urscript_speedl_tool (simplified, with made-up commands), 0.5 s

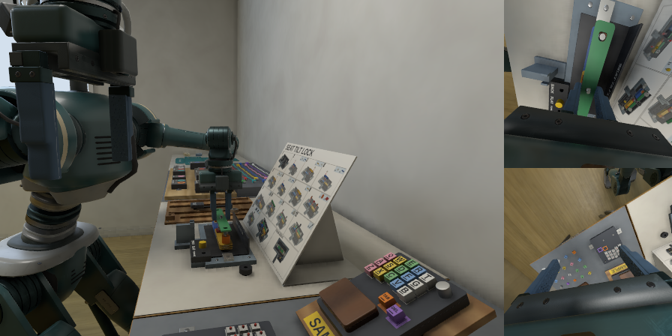R -157 35 304, 0 100 0, 9 0 100, 110. L -82 251 823, 1 100 -3, 97 -1 22, 26. Base. Camera 332, 0 15 99, 100 -1 0

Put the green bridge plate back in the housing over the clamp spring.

right: speedl(in_tool([0.000, 0.000, 0.000, 0.00, 0.00, 0.00]), a=5)
right: rq_move(0)
left: speedl(in_tool([0.001, 0.000, 0.018, 0.00, 0.00, 0.00]), a=5)
left: rq_move(254)
set_base([0.000, 0.000, 0.000])
